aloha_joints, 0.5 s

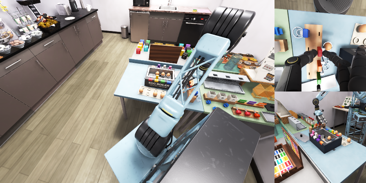R joints 83 37 2 96 1 57 -118, 159 -649 893, 0 17 -99, 81 58 10, 16, tips 0 -22 175, 30 119 162, 0 17 177, -30 122 159. Torso joints 436. Camera -1 152 1582, 48 -41 -77, -65 -76 0
[1.451, 0.645, 0.027, 1.674, 0.014, 0.987, -2.062, 0.10, 0.000, -0.022, 0.175, 0.030, 0.119, 0.162, 0.000, 0.017, 0.177, -0.030, 0.122, 0.159, 0.436]

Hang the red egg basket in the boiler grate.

[1.452, 0.653, 0.027, 1.676, 0.014, 0.978, -2.063, 0.14, 0.000, -0.024, 0.176, 0.030, 0.125, 0.158, 0.000, 0.022, 0.178, -0.030, 0.125, 0.157, 0.436]
